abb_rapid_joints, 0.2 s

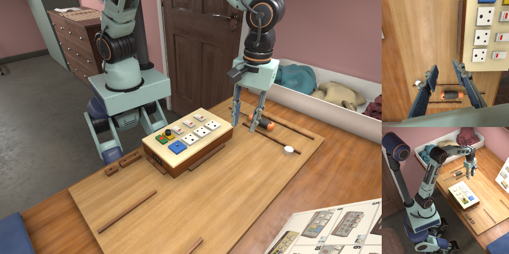R joints -18 26 5 98 -3 57 92, 488 180 916, -1 -1 -100, -93 -38 1, 41. Torso joints 281. Base. Camera 802 -225 1278, -65 45 -61, 58 82 -1
MoveAbsJ [-17.7,26.0,5.1,98.3,-2.9,56.7,91.7], vmax, fine, tool0;
g_MoveTo 41.3;
Set_torso [280.8];
Set_base [0.0,0.0,0.0];

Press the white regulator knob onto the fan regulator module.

MoveAbsJ [-21.8,33.5,4.3,86.1,-2.5,60.4,99.4], vmax, fine, tool0;
Set_base [-0.1,-0.1,0.0];
